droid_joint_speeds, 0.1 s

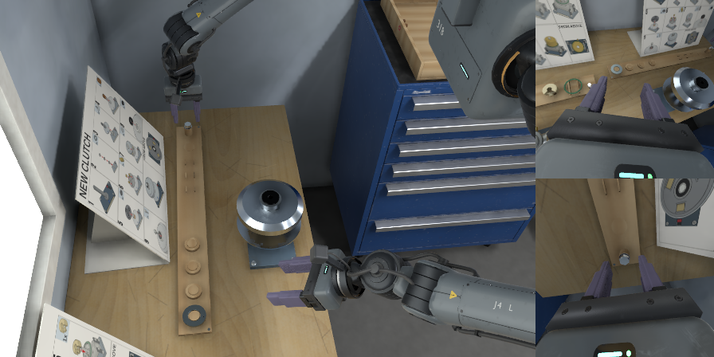R joints 80 21 -133 43 -48 24 -146, 607 -332 73, 0 0 -100, 100 3 0, 48. L joints 58 84 -111 128 16 -23 -115, 424 286 214, 75 -33 -57, -41 -91 0, 60. Torso joints 649. Base. Camera 526 782 1073, -9 -65 -75, -99 10 3

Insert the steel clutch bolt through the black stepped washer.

[-0.13, -0.07, -0.04, -0.17, 0.08, 0.05, 0.00, 0.57, 0.00, -0.02, 0.00, -0.01, 0.00, -0.01, 0.00, 0.36, 0.001, 0.000, 0.000, 0.00]
